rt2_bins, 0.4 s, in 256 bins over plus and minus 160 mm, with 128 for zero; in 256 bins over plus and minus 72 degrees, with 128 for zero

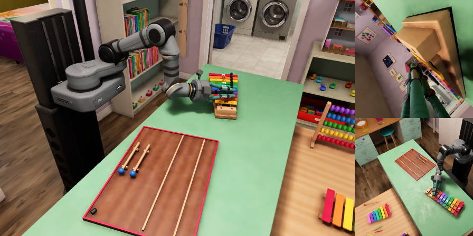R 638 333 74, 71 67 -21, -15 -15 -98, 15. Base. Camera 875 -710 665, -36 73 -58, 89 46 2

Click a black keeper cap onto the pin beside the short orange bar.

0 127 126 116 127 129 128 238 128 128 128
